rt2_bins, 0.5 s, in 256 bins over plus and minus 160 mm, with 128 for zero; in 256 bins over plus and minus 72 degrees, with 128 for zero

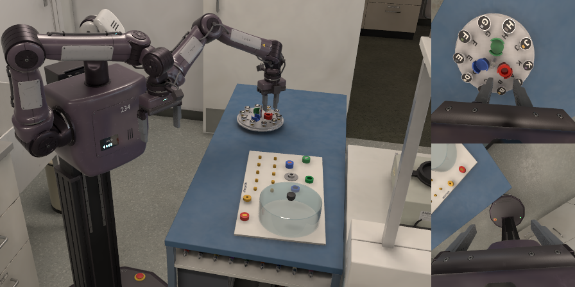R 305 38 1217, 0 0 -100, 0 -100 0, 110. L 121 770 971, 0 0 -100, 34 94 0, 39. Base. Camera 1333 -785 1952, -60 61 -51, 71 71 1

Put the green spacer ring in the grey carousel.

0 128 128 128 128 128 128 0 200 85 143 128 128 123 164 128 128 128
